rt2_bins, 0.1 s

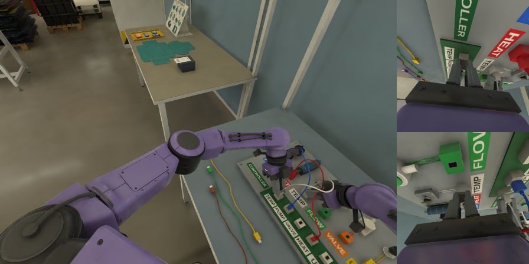R 566 -220 51, 35 38 -86, -76 65 -2, 15. L 519 -105 53, -32 -39 -86, 77 -64 1, 15. Base. Camera 116 37 692, 61 30 -73, 45 -89 0

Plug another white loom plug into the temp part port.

0 128 128 128 128 128 128 254 128 128 128 128 128 128 255 128 128 128
